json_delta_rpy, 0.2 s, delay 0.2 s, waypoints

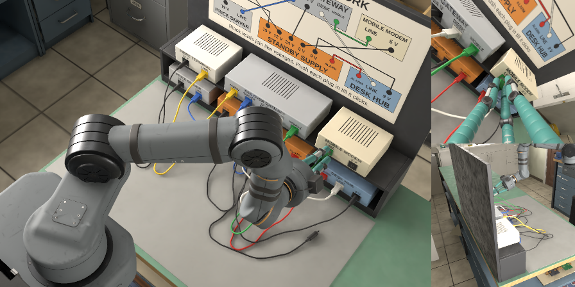R 668 -192 163, 93 0 -36, 36 0 93, 16. Base. Camera -143 -462 1257, 48 36 -80, 63 -77 4

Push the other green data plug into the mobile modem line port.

{"arm": {"position": {"x": 16.6, "y": -0.4, "z": -1.0}, "rotation": {"roll": -0.1, "pitch": -0.8, "yaw": 0.1}, "grip": 0.00}, "base": {"forward": 0.0, "left": 0.6, "turn_left": 0.0}}
